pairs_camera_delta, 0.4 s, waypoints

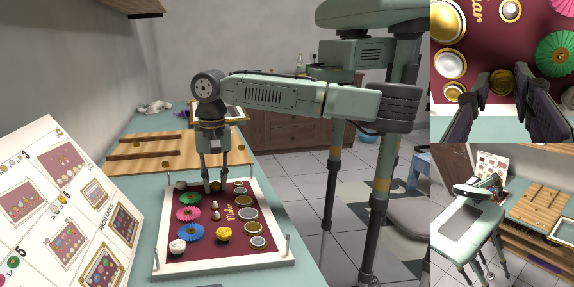R 0 100 708, 5 94 35, -99 8 -7, 28. Base. Camera 383, -5 -94 -35

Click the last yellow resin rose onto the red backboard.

grip=-28 | base forward=+0 left=+0 turn_left=+0.0
